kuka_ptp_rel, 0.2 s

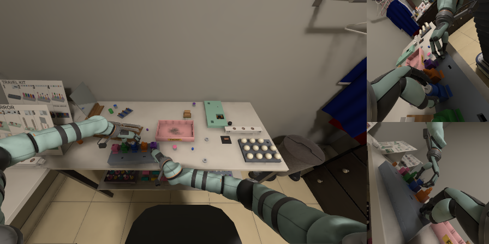R joints 34 6 -71 78 -28 -40 89, 415 164 53, 44 37 -82, 63 52 57, 0, tips 12 40 102, 20 41 105, 6 44 106. L joints 52 67 -74 85 129 -47 -51, 464 282 91, -1 2 -100, -34 94 2, 30, tips 12 -18 104, 20 -61 105, 5 -60 105. Torso joints 342. Base. Head 0 45. Camera 93 2 673, 68 0 -73, 0 -100 0

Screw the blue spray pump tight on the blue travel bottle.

R: PTP_REL {A1 0.02, A2 -0.01, A3 0.00, A4 -0.05, A5 -0.01, A6 0.03, A7 0.01}
L: PTP_REL {A1 3.97, A2 3.51, A3 -8.55, A4 7.28, A5 -17.94, A6 15.79, A7 24.04}
L: GRIP(29.9)
